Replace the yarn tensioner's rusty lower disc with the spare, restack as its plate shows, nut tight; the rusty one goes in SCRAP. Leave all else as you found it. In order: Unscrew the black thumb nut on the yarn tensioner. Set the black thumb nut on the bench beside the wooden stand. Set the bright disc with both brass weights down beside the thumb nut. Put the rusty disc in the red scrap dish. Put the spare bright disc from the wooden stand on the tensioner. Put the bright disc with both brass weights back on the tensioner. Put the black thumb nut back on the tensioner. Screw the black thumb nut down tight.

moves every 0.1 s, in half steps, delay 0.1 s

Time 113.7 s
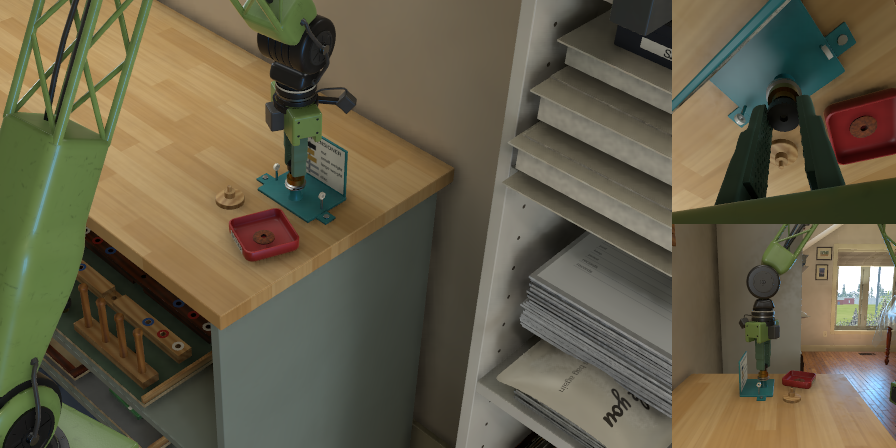C539 R491766611500600500528500404023e447614552

R501500499500580500500
R500500500500580500500
R500500500500580500500
R501500499500580500500
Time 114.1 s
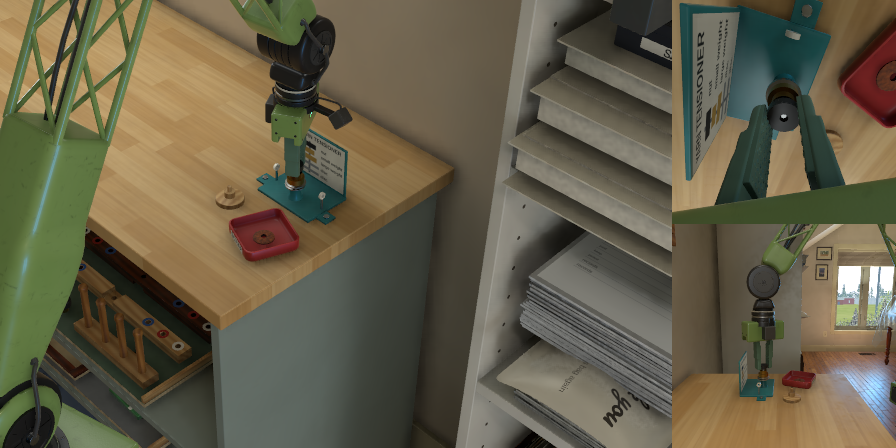C539 R491766611500600500469500405023e447614552

R501500499499578501500
R501500499499568501500
R501500499500558500500
R501500499500554500500
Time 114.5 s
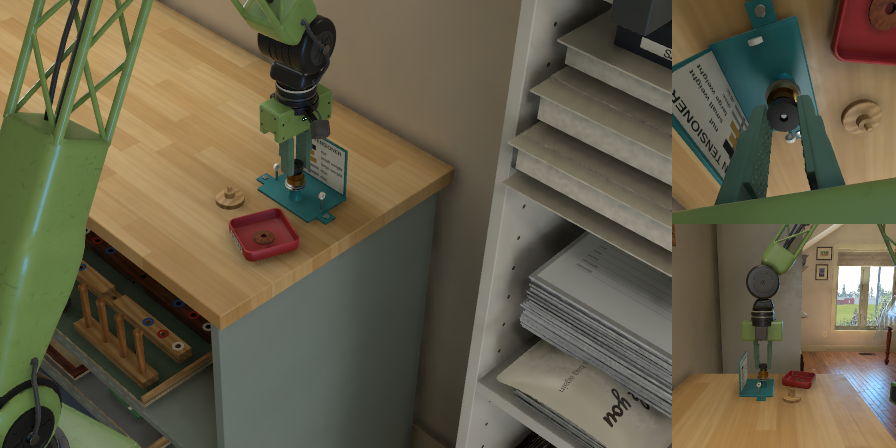C539 R491766612500600500424500435023e447614552

R501500499500554500500
R501500499500554500500
R501500499500550500500
R500500500500534500500
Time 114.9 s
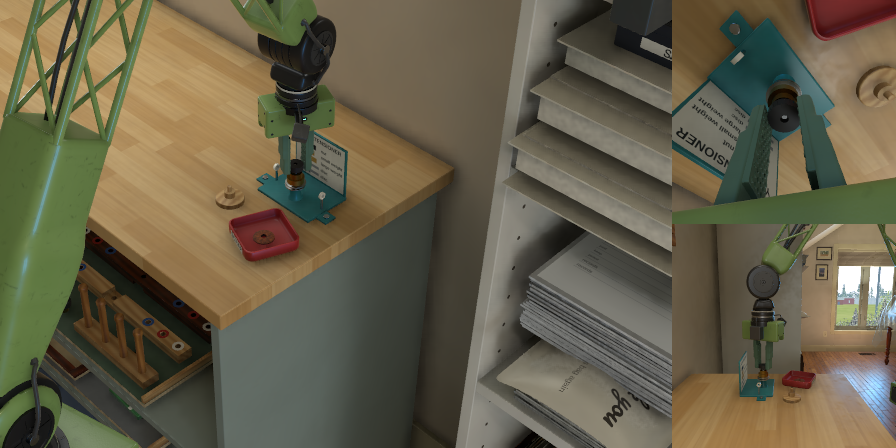C539 R491766611500600500405500469024e447614552

hold
hold
R501500501500504500513
hold
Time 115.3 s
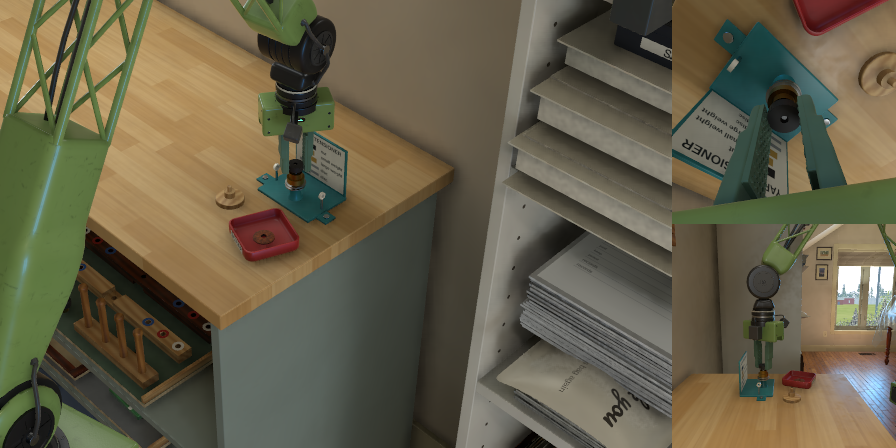C539 R491766611500600500402500478024e447614552

hold
hold
R499498499
R499486499
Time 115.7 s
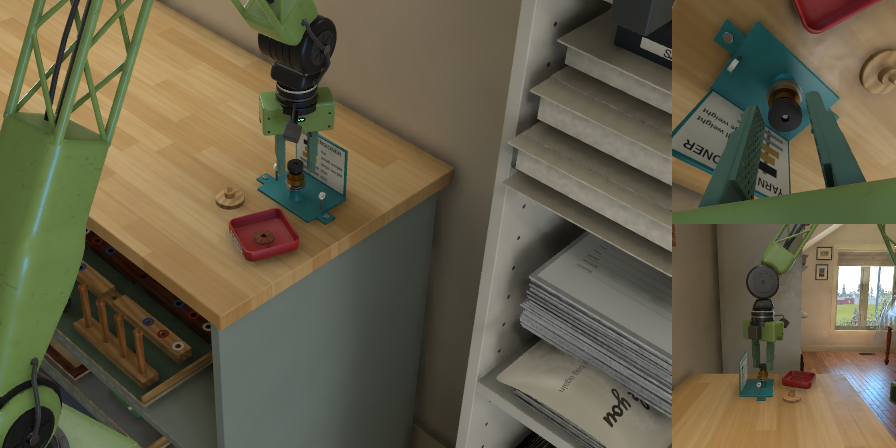C539 R491766611500600500402500480038e447614552

R500472500500500500514
R500452500
R500438500500500500523
R500428500
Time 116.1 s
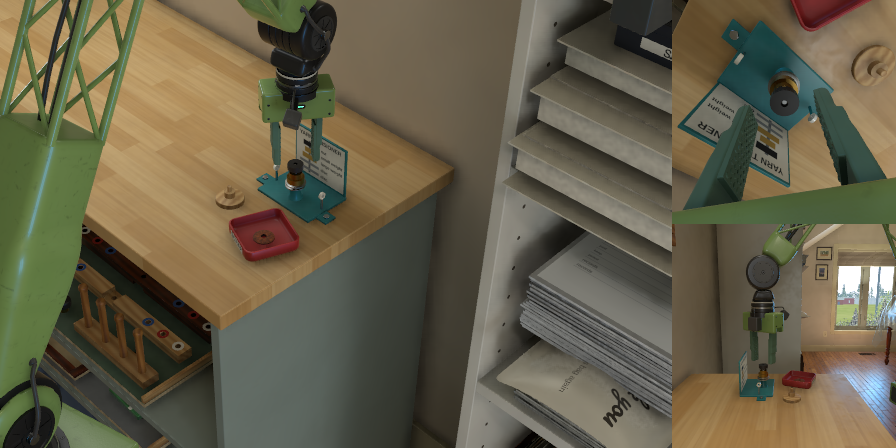C539 R491759611500600500402500480055e445612548

R501434501500500500505
R500448500
R500464500
R500482500
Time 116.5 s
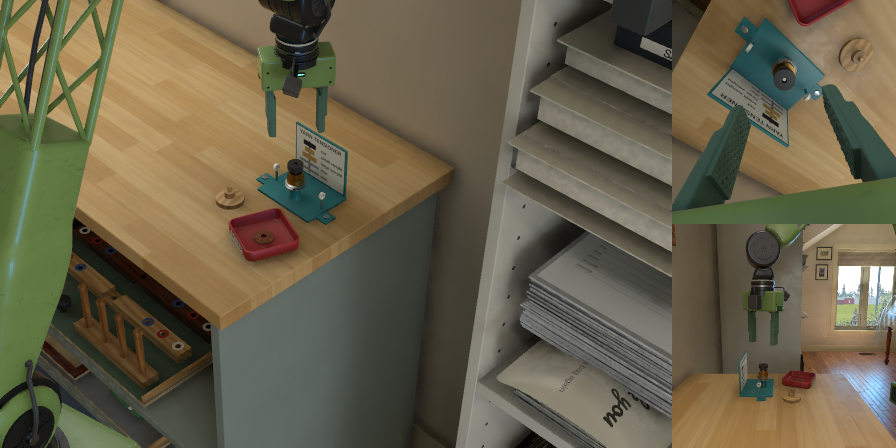C539 R491745611500600501402500480065e439607541

hold
R500500500
hold
hold
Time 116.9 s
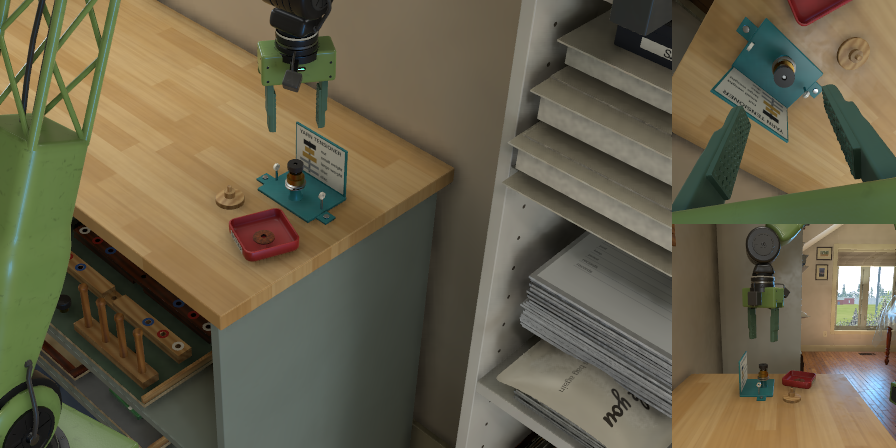C539 R491744611500600501402500480065e438607539

hold
hold
hold
hold
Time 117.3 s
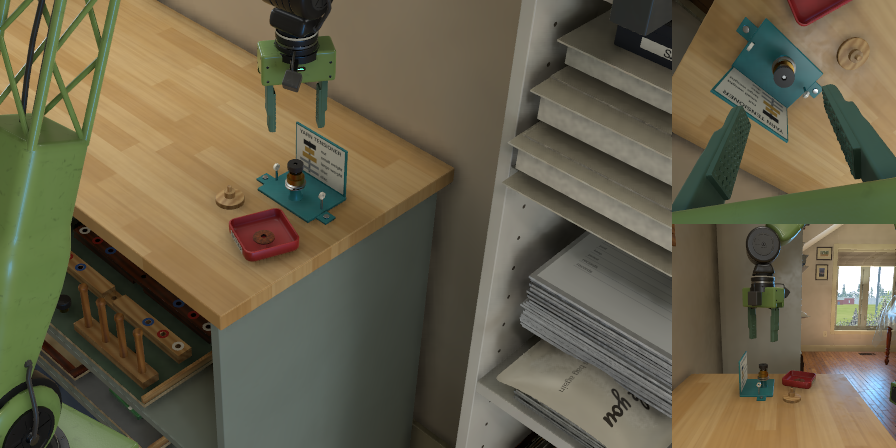C539 R491744611500600500402500480065e438607539

hold
hold
hold
hold
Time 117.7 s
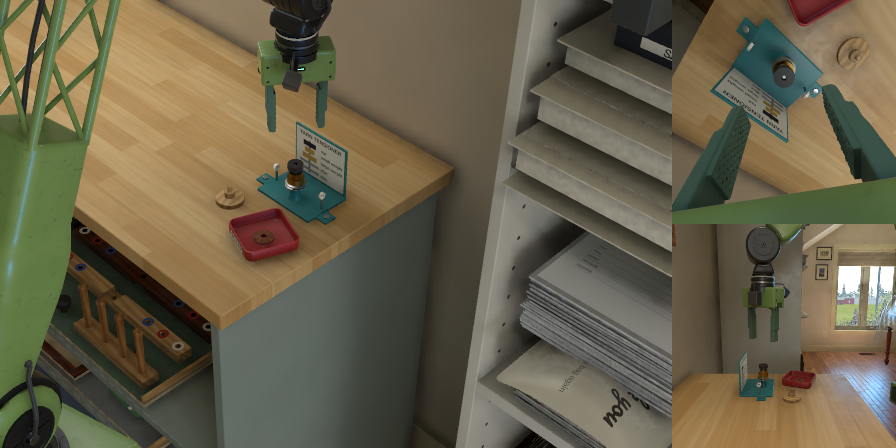C539 R491744611500600500402500480065e438607539

done
